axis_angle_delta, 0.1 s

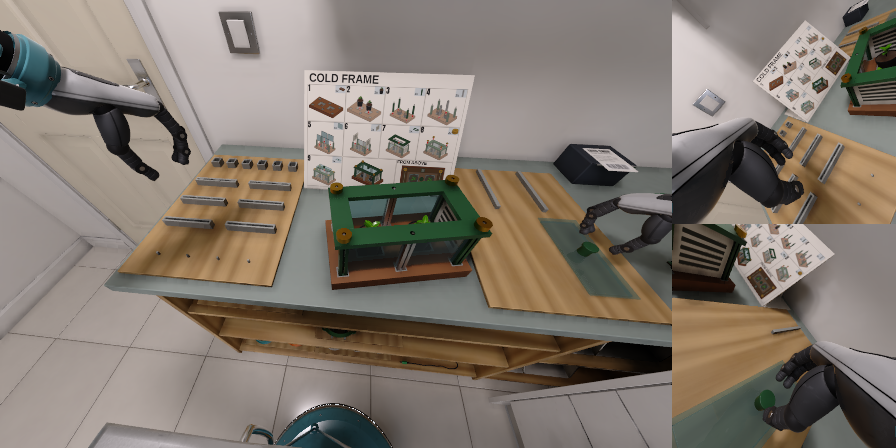R 526 -512 890, 0 0 -100, 92 39 0, 39, tips 15 20 125, 24 73 126, 6 74 126. L 468 308 1053, 0 -1 -100, -95 33 0, 33, tips 15 -23 124, 24 -71 126, 7 -71 125. Base. Head 6 49. Camera 190 8 1256, 66 7 -75, 10 -100 0

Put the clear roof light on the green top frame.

right position: 0.0 -0.2 -0.7; rotation: -0.78 -0.52 -0.34 0.3; gripper: 3.9; thumb: 0.0 0.0 0.0; index: 0.0 0.0 0.0; middle: 0.0 0.0 0.0
left position: 0.0 0.3 -0.3; rotation: 0.01 -0.21 0.98 2.2; gripper: 3.4; thumb: 0.0 0.0 0.0; index: 0.0 0.0 0.0; middle: 0.0 0.0 0.0
base: 0.0 0.0 0.0
head: 0.1 -0.1
